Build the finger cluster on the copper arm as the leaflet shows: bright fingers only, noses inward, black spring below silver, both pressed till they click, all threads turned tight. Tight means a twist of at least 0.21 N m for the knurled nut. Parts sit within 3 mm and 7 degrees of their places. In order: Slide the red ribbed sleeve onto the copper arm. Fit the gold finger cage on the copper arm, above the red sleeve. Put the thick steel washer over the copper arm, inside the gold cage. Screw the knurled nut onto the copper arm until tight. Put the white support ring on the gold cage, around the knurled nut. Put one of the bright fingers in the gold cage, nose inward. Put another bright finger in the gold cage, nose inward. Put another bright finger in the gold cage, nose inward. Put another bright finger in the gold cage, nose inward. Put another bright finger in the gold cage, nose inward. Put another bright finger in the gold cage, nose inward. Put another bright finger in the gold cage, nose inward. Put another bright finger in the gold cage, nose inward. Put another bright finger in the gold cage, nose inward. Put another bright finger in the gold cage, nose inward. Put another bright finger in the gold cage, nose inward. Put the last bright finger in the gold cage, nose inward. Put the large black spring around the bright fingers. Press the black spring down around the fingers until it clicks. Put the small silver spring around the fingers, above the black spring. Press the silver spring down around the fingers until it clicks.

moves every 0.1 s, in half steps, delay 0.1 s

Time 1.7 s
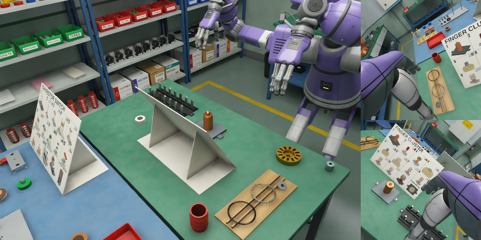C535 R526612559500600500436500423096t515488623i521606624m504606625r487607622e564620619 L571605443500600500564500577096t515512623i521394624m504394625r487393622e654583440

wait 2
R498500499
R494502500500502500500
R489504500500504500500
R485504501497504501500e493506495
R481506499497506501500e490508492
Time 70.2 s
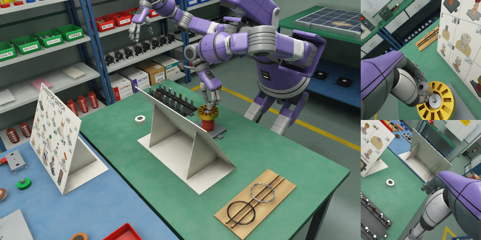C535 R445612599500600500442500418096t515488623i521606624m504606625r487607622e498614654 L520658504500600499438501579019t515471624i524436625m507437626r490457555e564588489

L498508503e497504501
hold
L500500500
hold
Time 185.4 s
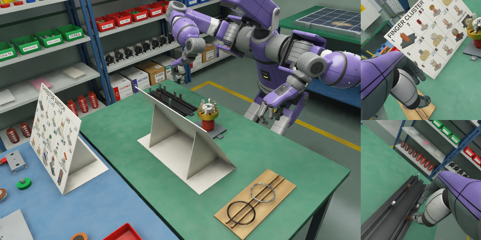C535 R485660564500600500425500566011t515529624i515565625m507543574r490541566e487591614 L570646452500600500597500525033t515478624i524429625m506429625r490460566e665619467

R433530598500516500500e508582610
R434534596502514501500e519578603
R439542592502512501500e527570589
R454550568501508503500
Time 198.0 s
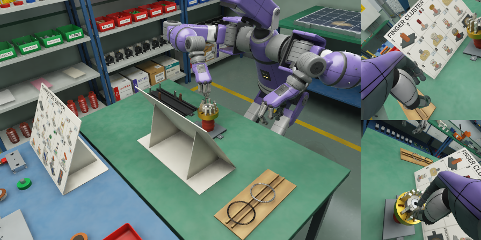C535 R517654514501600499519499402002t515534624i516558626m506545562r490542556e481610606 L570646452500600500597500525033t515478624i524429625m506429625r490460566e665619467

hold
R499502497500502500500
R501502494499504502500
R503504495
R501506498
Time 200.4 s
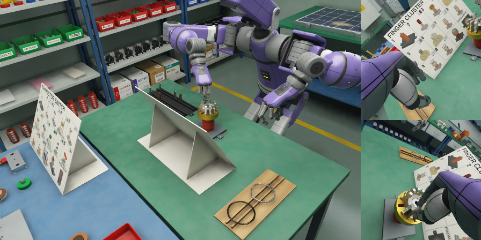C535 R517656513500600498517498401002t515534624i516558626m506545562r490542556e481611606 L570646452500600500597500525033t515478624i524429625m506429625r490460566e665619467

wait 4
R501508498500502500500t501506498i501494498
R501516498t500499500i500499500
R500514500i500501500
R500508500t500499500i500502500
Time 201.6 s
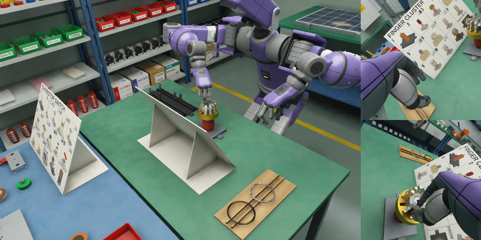C535 R517658513500600498516498401009t515529625i516562626m507545563r490542556e481613606 L570646452500600500597500525033t515478624i524429625m506429625r490460566e665619467

Rt500499500m500499508r500499506
R500494500m500500505r500499506
R499462502500498500500i500500499m500501504r500499505
R498428508500494500500m500500502
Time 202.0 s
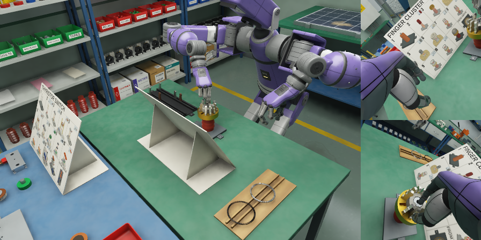C535 R517657513500600498516498401012t515528625i515566626m507544570r490541563e481612606 L570646452500600500597500525033t515478624i524429625m506429625r490460566e665619467

R485416528500488500500m500500502
R470428552500484500500m500500502r500500501e507480558
R456474576501480498500m500500502e509506578
R448524590503478499500e511534593
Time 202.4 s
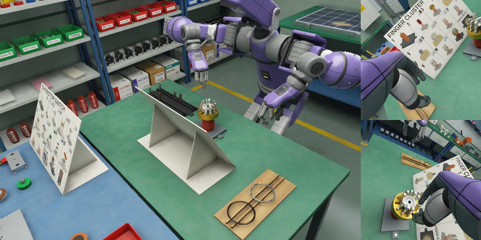C535 R513641521499600497526498403012t515528625i516565625m507544572r490540566e482607612 L570646452500600500597500525033t515478624i524429625m506429625r490460566e665619467

R443550597503476499500e516548597
R445554593503476499500m500499501e524542592
R445558593503476499500e530530586
R444558595502476501500
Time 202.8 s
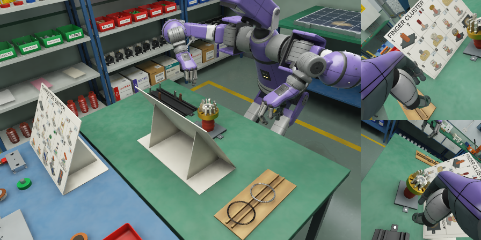C535 R501651542500600499543499410011t515528625i516565625m507544574r490540566e486616633 L570646452500600500597500525033t515478624i524429625m506429625r490460566e665619467

R445554593502476501500
R445554593503476499500
R446556589502478501500
R448558585502482501500
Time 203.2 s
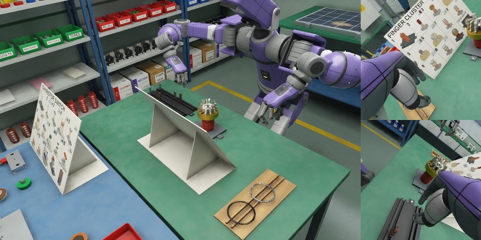C535 R489663562501600499558499418011t515528625i516565625m507543574r490540566e493621648 L570646452500600500597500525033t515478624i524429625m506429625r490460566e665619467

R458558573502488501500
R468560553502492501500
R481556531
R493544512
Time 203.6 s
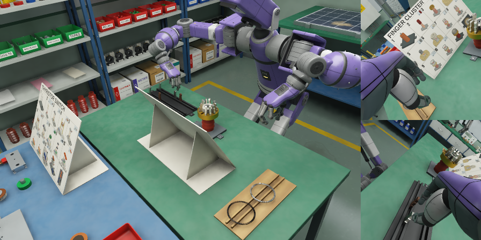C535 R480676576500600499564499424011t515528625i516565625m507543574r490540566e498623655 L570646452500600500597500525033t515478624i524429625m506429625r490460566e665619467

R498526503
hold
hold
hold
R501500498t500506500i500497500
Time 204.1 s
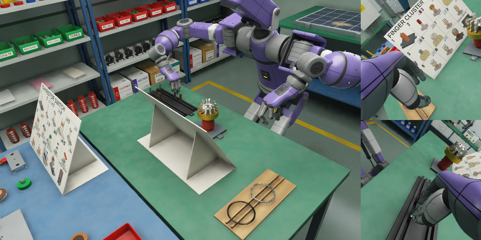C535 R480681577500600500564500424011t515528625i516565625m507543574r490540566e499624655 L570646452500600500597500525033t515478624i524429625m506429625r490460566e665619467

R501502498
Ri500496500
Rt500505500i500496500
Rt500505500i500496500
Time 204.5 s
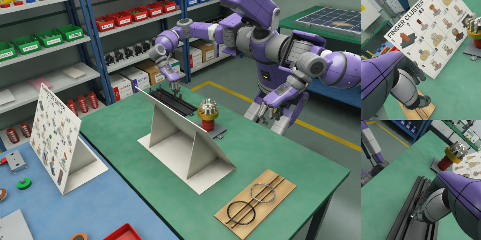C535 R480681577500600500564500424004t515534625i516562625m507543574r490540566e499624655 L570646452500600500597500525033t515478624i524429625m506429625r490460566e665619467

Rt500505500i500496500
Rt500503499i500497499
Rt501507497i501493497m500500498r500500498
R500494500t501511496i502489496m500500497r500500497
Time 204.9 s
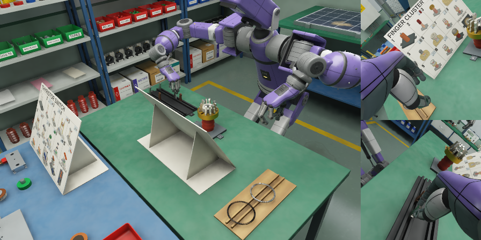C535 R480681577500600500564500424002t515536625i515561626m507543574r490540566e499624655 L570646452500600500597500525033t515478624i524429625m506429625r490460566e665619467

R500460500500506500500t501511496m500500497
R502422497500516500500t501511496m500500497r500500497
R510398483500530500500m500500497r500500497
R523394467500542500500m500500497
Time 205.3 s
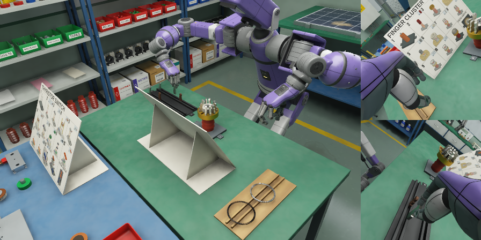C535 R481667575500600500555500416000t515537624i516560625m507543570r490540562e500622657 L570646452500600500597500525033t515478624i524429625m506429625r490460566e665619467

R539408444500550500500m500500497r500500497
R551432424500554500500
R560446410498558499500m500500497r500501497e471484466
R567454402498562499500e461476445 Le502496501
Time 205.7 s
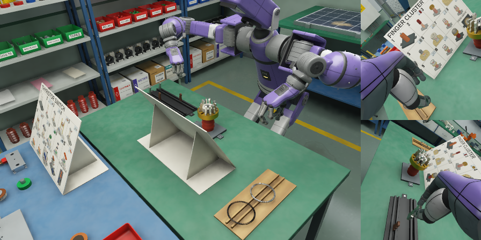C535 R491650560499600500517501401000t515537624i516560625m507543567r490541559e497619653 L570646452500600500597500526033t515478624i524429625m506429625r490460566e665618467

R566460404498562499500m500500497r500501498e451470423
R566460404498562499500e444460396
R566460404498562499500m500501498r500501499
R567458402497562501500
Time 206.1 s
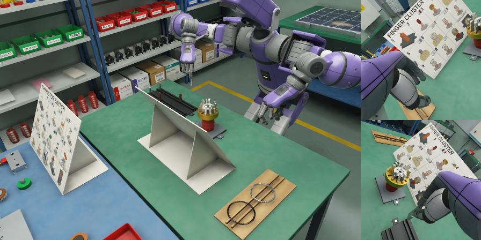C535 R506641538499600500470500405000t515537624i516560625m507544564r490542557e485610630 L570646452500600500597500525033t515478624i524429625m506429625r490460566e665619467

R566460404497558501500
R566466404498556499500e509422328
R561498411498552499500e528438343
R555530421497546501500e536466356
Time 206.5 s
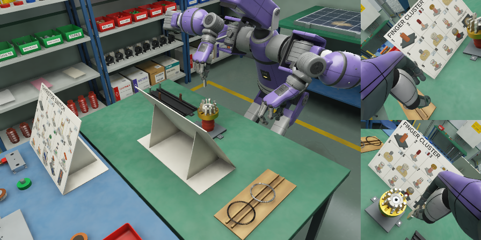C535 R518635520499600500437499422001t515537624i516560625m507545563r490542556e484598602 L570646452500600500597500526033t515478624i524429625m506429625r490460566e665619467

R532562452499528502500e521504408
R513576480500514500500e502528454
R502568497e494536480
R502552501e494526491
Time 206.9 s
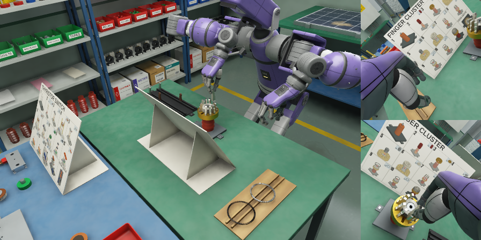C535 R524648511499600500424499435001t515537624i516560625m507545563r490542556e489596580 L570646452500600500597500525033t515478624i524429625m506429625r490460566e665619467

R502528501
hold
hold
hold
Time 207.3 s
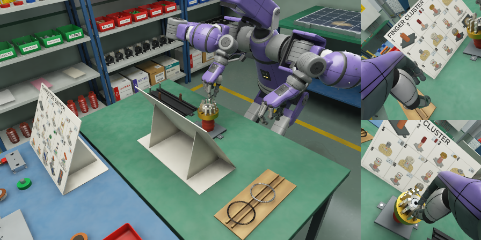C535 R524653511499600500424499435001t515537624i516560625m507545563r490542556e488600579 L570646452500600500597500525033t515478624i524429625m506429625r490460566e665619467

R500502500498500503500
R501504498497502505500
R501506498
R500506500
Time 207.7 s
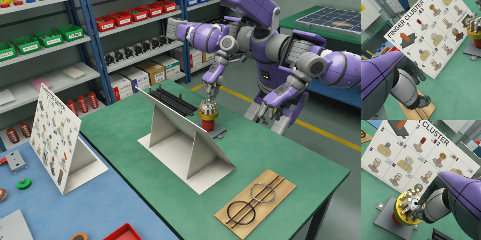C535 R524654511497600498423496436001t515537624i516560625m507545563r490542556e488600578 L570646452500600500597500526033t515478624i524429625m506429625r490460566e665619467

R499508502
R500508500
hold
R500502500
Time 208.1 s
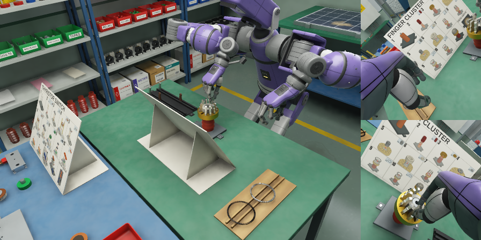C535 R524656511497600498423496436001t515537624i516560625m507545563r490542556e488601578 L570646452500600500597500525033t515478624i524429625m506429625r490460566e665619467

hold
hold
hold
R500508500499498502500t501507498i501492498r500501499
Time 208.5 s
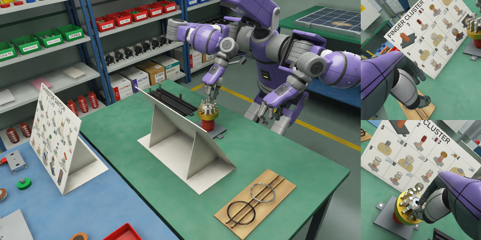C535 R524656511497600498423496436001t515537624i516560625m507545563r490542556e488601578 L570646452500600500597500525033t515478624i524429625m506429625r490460566e665619467

R502516501499496502500t500503499i500497499r500501500
R500514500499498502500t500499500i500501500r500499500
R500506500t500499500i500501500r500499501
Rt500498500i500502500
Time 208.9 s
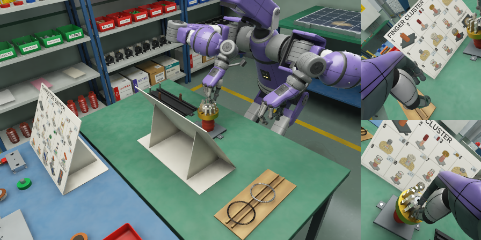C535 R524658511496600498424495435003t515535624i516562625m507545563r490542556e488602578 L570646452500600500597500525033t515478624i524429625m506429625r490460566e665619467

Rt500498500i500502500
Rt500497500i500503500
Rt500495500m500500502r500500501
R500494500i500501500m500499506r500499505
R498460503500506500500m500498507r500499505
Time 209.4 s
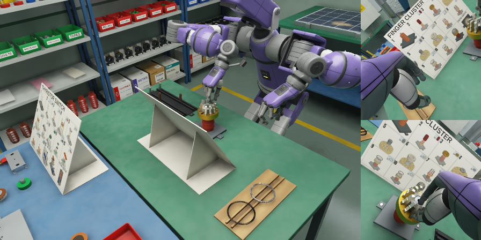C535 R524658511496600497424495435008t515532624i516565625m507544563r490542557e488602577 L570646452500600500597500525033t515478624i524429625m506429625r490460566e665619467

R490428513500514500500t500498500m500498505r500499506
R463434541501526498500m499499504r500499505e498460546
R434460570501536498500e488476573
R418494584501542498500i499500500e478504585
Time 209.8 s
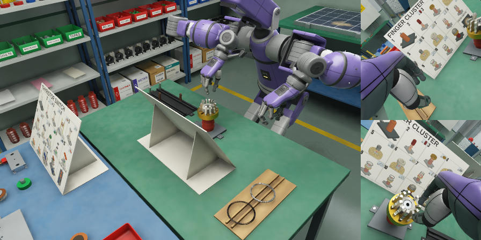C535 R521647515496600498418495443010t515529624i516565625m507542570r490541564e488596583 L570646452500600500597500525033t515478624i524429625m506429625r490460566e665619467

R414518588501546498500m500501502e485502589
R415530586503548499500e490504585
R413530585503552499500e490518581
R412530587501554498500m500501502e494528579
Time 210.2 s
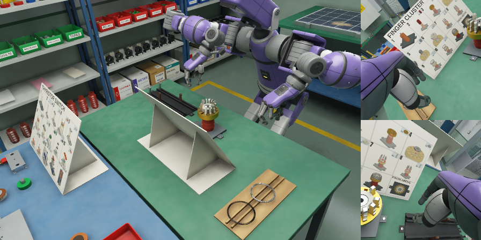C535 R500650536497600500402497479011t515528624i515565625m506543573r490540566e484598607 L570646452499600500597501525033t515478624i524429625m506429625r490460566e665619467

R412532587500554500500e497534578
R414532588500554500500e503536572
R412530587501554498500e507530572
R413528585501552498500
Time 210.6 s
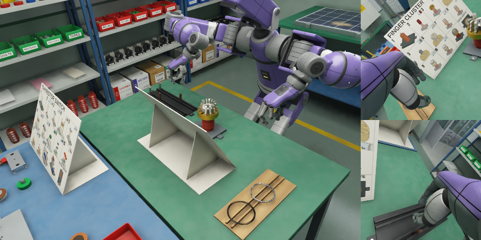C535 R483655553498600500401498515011t515528624i515565625m506543574r490540566e484604620 L570646452500600500597500525033t515478624i524429625m506429625r490460566e665619467

R411530588502552501500
R414532588502550501500
R412530587500548500500
R413534585499544502500e515518540
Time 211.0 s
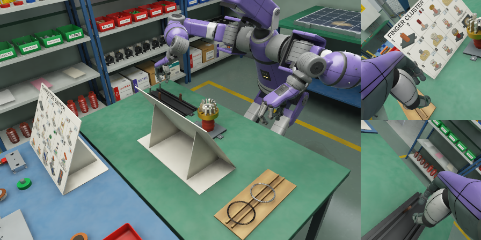C535 R462663575500600501417500556011t515528624i515565625m506543575r490540566e488612637 L570646452500600500597500525033t515478624i524429625m506429625r490460566e665619467

R422540579499538502500
R435550564499528502500
R455562543502516501500
R476560523502508501500
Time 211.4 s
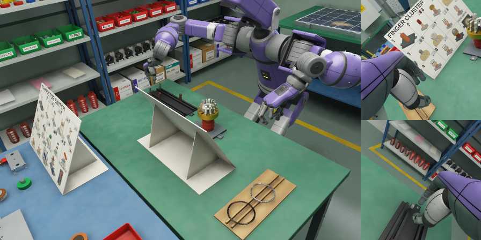C535 R447671589501600499433501574011t515528624i515565625m506543575r490540566e489615641 L570646452500600500597500525033t515478624i524429625m506429625r490460566e665619467

R492546505
R500526500
R500510500
hold
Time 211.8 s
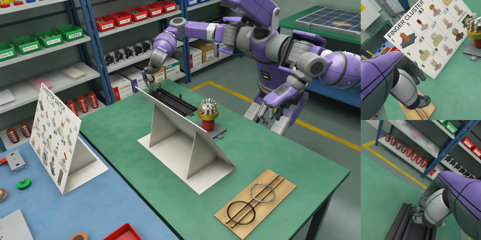C535 R444681592500600500435500576011t515528624i515565625m506543575r490540566e489618641 L570646452500600500597500526033t515478624i524429625m506429625r490460566e665619467

hold
R501502498t500502500i500497500
R500502496t500504500i500495500
R499502497t500504500
Rt500504500i501495500
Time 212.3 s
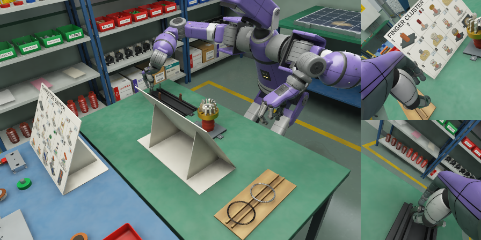C535 R444681592500600500435500576009t515530624i515563626m506544575r490540566e489618641 L570646452500600500597500525033t515478624i524429625m506429625r490460566e665619467

Rt500504500i501495500
Rt500504500i501495500
Rt500501500i500498499
Rt501505498i501494497m500500498r500500499
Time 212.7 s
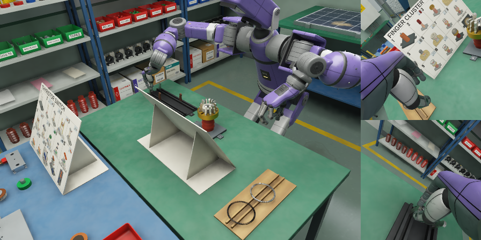C535 R444681592500600500435500576003t515533625i516559626m506544575r490540566e489618640 L570646452500600500597500525033t515478624i524429625m506429625r490460566e665619467

R501494498500498500500t501509497i501490496m500500497r500500497
R502460497500494500500t501511496i501489496
R508424491500488500500m500500497r500500497e508478510
R524408468500478500500i502490497m500500497r500500497e504468500
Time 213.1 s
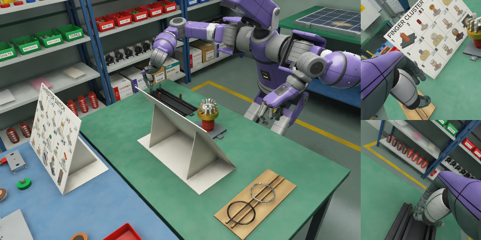C535 R444678591500600500434500575002t515534624i516558625m506544572r490540563e489618641 L570646452500600500597500525033t515478624i524429625m506429625r490460566e665619467

R543412442500468500500m500500497
R559434423500462500500m500500497r500500497
R567452410500458500500
R570462405500456500500m500500497r500501497
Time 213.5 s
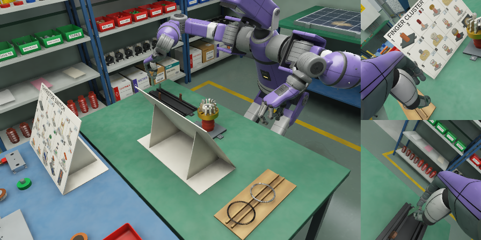C535 R453660580499600500419500558002t515534624i516558625m506544569r490540560e489611639 L570646452500600500597500525033t515478624i524429625m506429625r490460566e665619467

R571464403500454500500e485466448
R573464404501452498500m500500497e487462441
R573464404501450498500m500500497r500501499e490462435
R573464404498450499500e493468435
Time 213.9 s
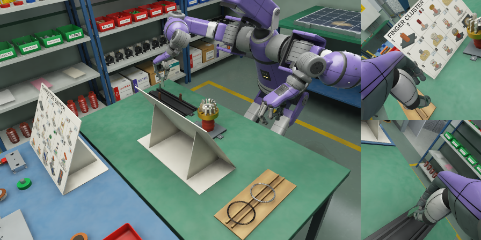C535 R468651559499600501404499527002t515534624i517558625m507544566r490541557e486605627 L570646452500600500597500526033t515478624i524429625m506429625r490460566e665619467

R573464404498450499500e497468432
R570466405498452499500t502510497m500501499r499501499e501468430
R571464403498452499500e504468428
R570464404498454499500e509470428
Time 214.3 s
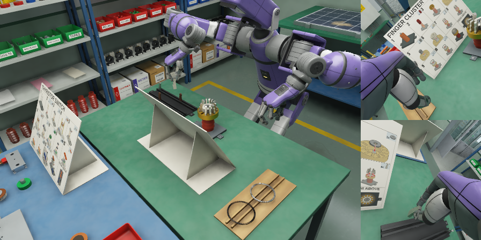C535 R486643536499600500401499485002t515534624i517558625m507545563r490543556e485595608 L570646452500600500597500526033t515478624i524429625m506429625r490460566e665619467

R572464406500454500500e513472426
R572464406500456500500e516476423
R569472406498458499500e517484426
R567500410498460499500e514500427
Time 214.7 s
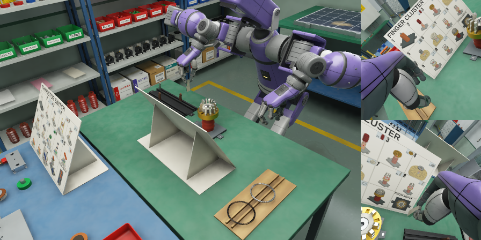C535 R502635515498600501412499453002t515534624i517558625m507545563r489543556e489590591 L570646452500600500597500526033t515478624i524429625m506429625r490460566e665619467

R556536424498466499500e509518435
R532564452498478499500e499530460
R510578480e491538480
R500572496498498499500e488538493
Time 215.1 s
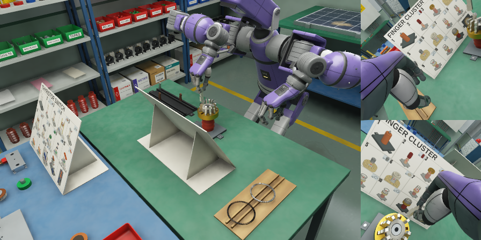C535 R512642501499600500424499436002t515534624i517558625m507545563r489543556e490593581 L570646452500600500597500526033t515478624i524429625m506429625r490460566e665619467

R499554502e492524498
R499528502e495512501
hold
hold
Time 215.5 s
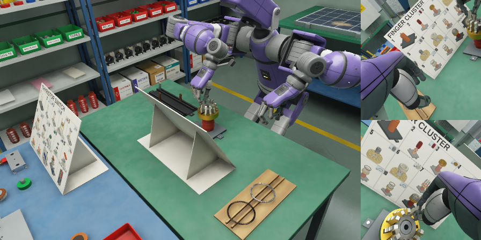C535 R512653501499600500424499435002t515534624i517558625m507545563r489543556e488598580 L570646452500600500597500526033t515478624i524429625m506429625r490460566e665619467

hold
R502500501500504500500
R502502501502508501500
R502504501
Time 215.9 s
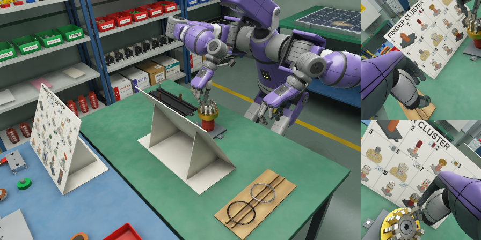C535 R512654501499600500423499436002t515534624i517558625m507545563r489543556e488599579 L570646452500600500597500525033t515478624i524429625m506429625r490460566e665619467

R500506500
R500508500
R500508500
hold
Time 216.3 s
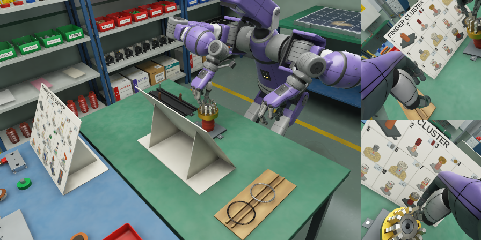C535 R513655501499600500422499438002t515534624i517558625m507545563r489543556e489599578 L570646452500600500597500525033t515478624i524429625m506429625r490460566e665619467

R500502500
hold
hold
R500508500501502498500t502507498i501492497
R500516500501504498500t500502499i500497499
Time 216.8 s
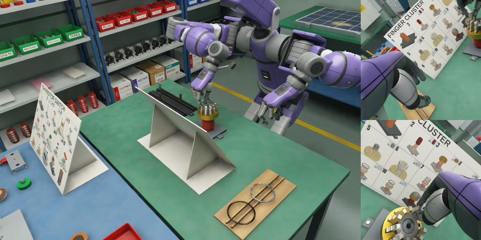C535 R513656501499600500422499438002t515534624i517558625m507545563r489543556e489599578 L570646452500600500597500525033t515478624i524429625m506429625r490460566e665619467

R500514500t500499500i500501500
R500506500t500499500
Rt500499500i500502500
Rt500498500i500502500
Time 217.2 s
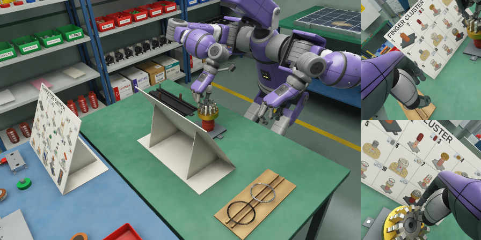C535 R512658501499600501421500439005t516532624i516559626m507545563r489543556e488601578 L570646452500600500597500525033t515478624i524429625m506429625r490460566e665619467

Rt500496500i500504500
Rt500497500
Rm500500501
R500494500500502500500i499502500m500499505r500498505
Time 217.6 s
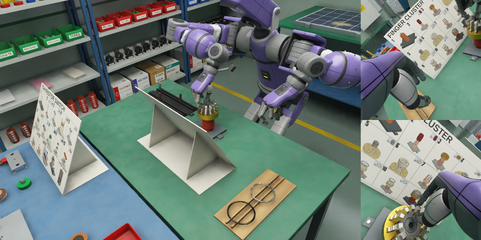C535 R513658501499600501421500439010t515529624i516563625m507545563r489543556e488601578 L570646452500600500597500525033t515478624i524429625m506429625r490460566e665619467

R500456500500506500500m500498507r501497506
R497418505500514500500m500499507r501497507e512456507
R482410533500524500500m500501504r500499506e508450529
R464424567500534500500m500501503r500500504e499456556
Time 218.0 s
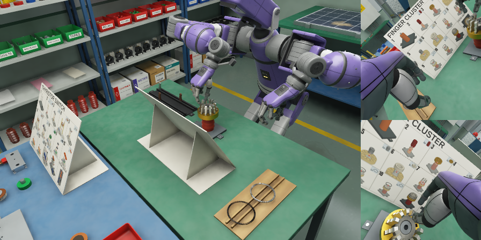C535 R512649502500600501418500443010t515529624i516565626m507543569r490540562e490596578 L570646452500600500597500525033t515478624i524429625m506429625r490460566e665619467

R450472594501540498500e487482572
R439512611500546500500m499499503e478508582
R437534614500548500500m499500502e477522587
R436540616501550498500e483526590
